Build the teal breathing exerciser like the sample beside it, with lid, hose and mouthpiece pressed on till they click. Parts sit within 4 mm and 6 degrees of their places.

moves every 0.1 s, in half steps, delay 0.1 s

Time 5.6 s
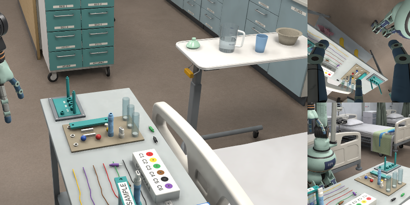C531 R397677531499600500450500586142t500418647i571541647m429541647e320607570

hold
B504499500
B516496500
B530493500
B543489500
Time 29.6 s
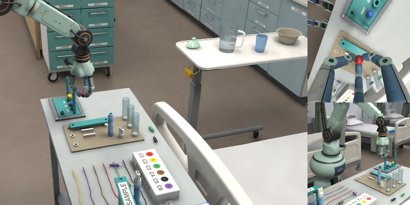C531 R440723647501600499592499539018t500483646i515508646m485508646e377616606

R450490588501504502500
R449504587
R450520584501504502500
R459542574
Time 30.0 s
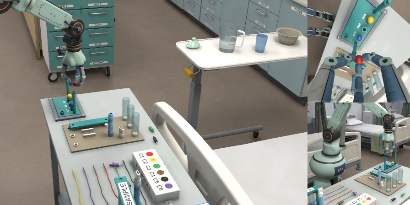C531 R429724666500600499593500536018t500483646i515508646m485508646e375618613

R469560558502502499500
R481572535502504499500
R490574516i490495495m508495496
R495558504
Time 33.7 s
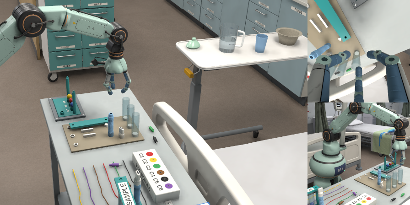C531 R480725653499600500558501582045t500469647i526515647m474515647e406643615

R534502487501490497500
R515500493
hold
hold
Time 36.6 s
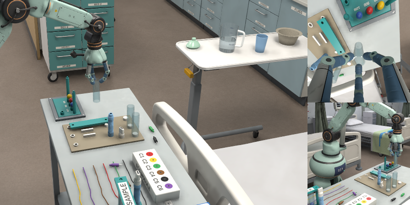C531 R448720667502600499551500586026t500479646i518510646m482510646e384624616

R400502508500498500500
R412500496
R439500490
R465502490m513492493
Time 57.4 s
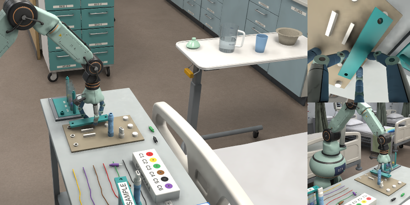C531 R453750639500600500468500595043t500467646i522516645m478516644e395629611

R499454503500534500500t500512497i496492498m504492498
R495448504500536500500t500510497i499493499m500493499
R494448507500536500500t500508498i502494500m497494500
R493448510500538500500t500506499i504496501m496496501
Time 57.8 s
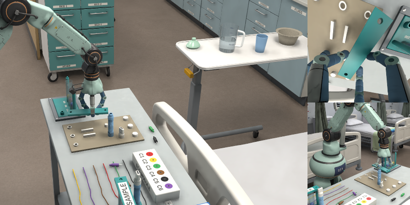C531 R452740640500600500495500600044t500466646i522515645m477515645e390625608

R492450510500538500500t500505499i504497501m496497501
R489452514500538500500t500505499i504498501m496498501
R486454517500538500500t500505499m496499500
R483456521500536500500t500504499i503498500
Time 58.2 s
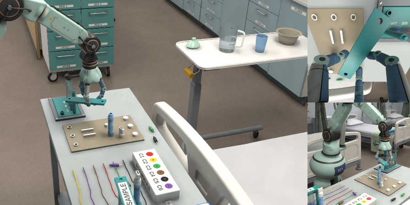C531 R450729643501600499524500597047t500465647i525516646m475516646e384621607

R479460527500536500500i503499500m497499500
R475466531501538502500
R474472534501538502500i502498500m499498500
R473480537500538500500t500508498i497495499m502495499
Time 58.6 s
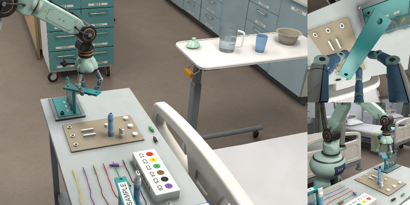C531 R445721650500600499551501586049t500466647i527517646m473517646e380618608

R469486538500538500500t500511497i494492497m506493498
R468492541500538500500i493492497m506492498
R468498541501536502500t500508498i497493498m503494499
R468504541501538502500t500507498i500495499m500496499
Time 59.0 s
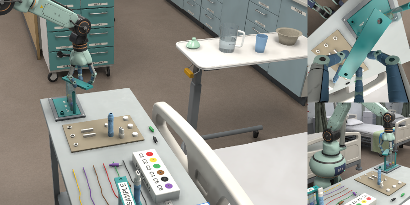C531 R438719658500600499573501568047t500466647i525515646m474515646e377618610

R468508541500538500500t500506499i501496500m499497500
R468510541502536499500t500505499i501498500m498498500
R470512536502534499500i501498500
R475514531500532500500t500504499m498498500
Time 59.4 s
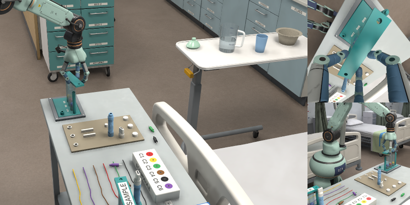C531 R431721667501600499589500545048t500465647i526516646m473516646e376618613

R482512523501524502500i501499500m498499500
R489508514501514502500
Ri501498500
Rt500507498i500496499m501497499
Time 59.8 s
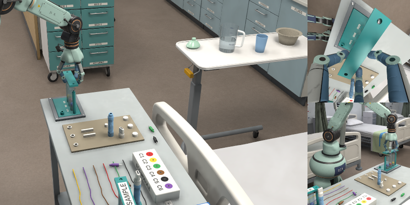C531 R428723670500600499594501534049t500466647i526516646m473517646e376619615

R500500500t500508498i498495499m503495499
Rt500509497i497494498m504494498
R501500502502500499500t500511497i494492498m506493498
R501504502505500502500t500509497i496493498m504493498
R500510500508500503500m503494499
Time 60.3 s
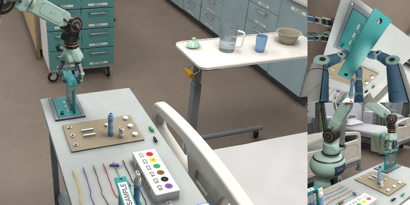C531 R428724671499600501594500534047t500466647i525515646m474516646e376619615

R500520500508500503500t500507498i499495499m501495499
R500524500508500503500i500496499m500496499
R500524500t500508498i499495499m501495499
R500522500t500506498m502496499
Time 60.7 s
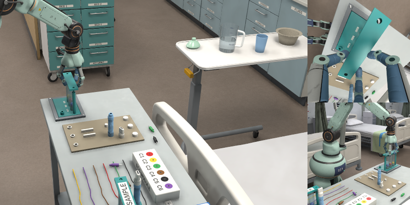C531 R428728671497600506594500534048t500466647i526515646m473516646e377620615

R500514500t500502500i499498500m501498500
Rt500499500i501500500m499500500
Rt500497500i503502500m497502500
Rt500495500i505503500m495503500
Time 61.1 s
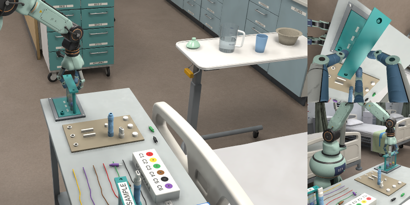C531 R428730671498600506594500534050t500464647i527516646m473516646e378620616

Rt500490499i512506500m489506500
Rt500494500
Rt500497500i507503501m494503501
Ri502501500
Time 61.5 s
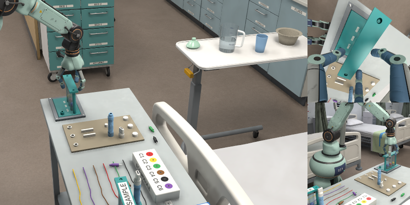C531 R428730671498600506594500534070t500456647i537521646m463522646e378620616

hold
hold
R500490500499500498500
R496480502497500499500
R485476505495500498500
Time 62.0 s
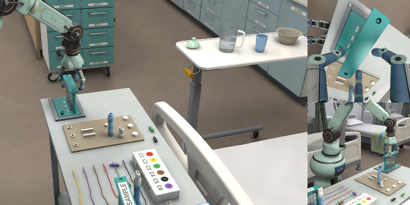C531 R428728671498600505594500534070t500457647i537521646m463522647e377620615

R474476505494498496500
R464486508495498498500
R460498509495500498500
R472510506
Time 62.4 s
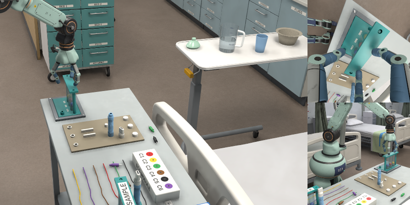C531 R421725673500600500594499535070t500457647i537521646m463522647e372617615

R487518501498500501500
R496522502
R498524501
R498532501i501501501
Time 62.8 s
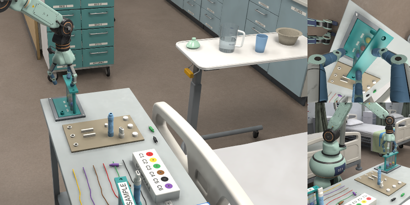C531 R419727673501600500594499534070t500457647i537521645m462522646e372618616

R497534499
R497534499
Ri502501503
R499522498m502500503
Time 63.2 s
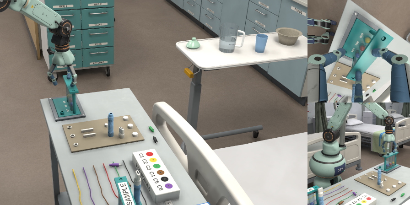C531 R419727673503600501594497535070t500457647i536521645m462522645e372618616

R499512498
R499500498i502501503
R498492501m501500502
R500484500m501499501
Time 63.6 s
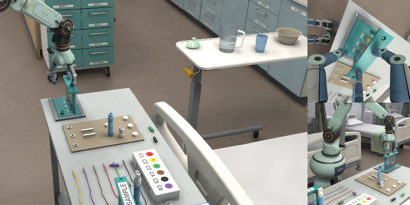C531 R419726673501600500594499535071t500457647i538522648m463522648e372617615

R500478500i500500499m500499500
R500486500i499499499m499500499
Rm499500499
R500500500
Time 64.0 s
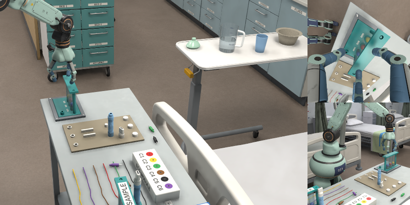C531 R419723673500600500594500535071t500457647i538521647m463522647e371617614

hold
R501500497t500506500i494497500m506497500
R509500491t500512500i489494500m511494500
R521500479500498500500t500512500i489494500m511494500
R543500459500496500500t500512500i488493500m511493500
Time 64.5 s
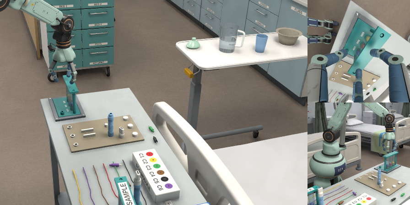C531 R421723671500600500594500535052t500466647i530517647m471517647e372617614

R560500440500494500500t500505499i493496498m507496498
R571498428500492500500t500521492i474485487m526485487
R575498424499492498500t500506498i492495497m508495497
R578500421499494498500t500521491i475486485m525486486
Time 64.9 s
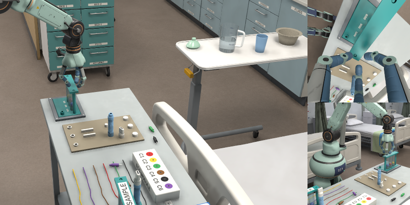C531 R436723656500600500592500540012t500483642i511506641m489506640e376617609

R578500421499494498500t500493503i508505505m492504505
R579500422499492498500t500493504i511506506m489506506
R579500422497492499500
R579498422497492499500
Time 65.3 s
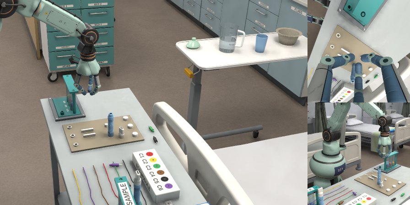C531 R453723638500600500589500545026t500477646i518510646m482510646e384619604

R577500423500494500500i503502501
R573500428500494500500
R565500435499494498500
R547500453
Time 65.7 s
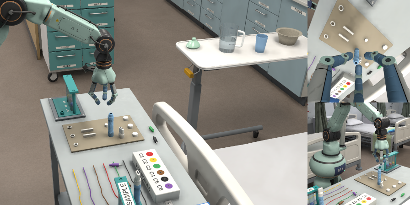C531 R469723622500600501587500550032t500476646i521512647m479512647e393624600

R527500472499498498500
R512498488
R503500497
hold
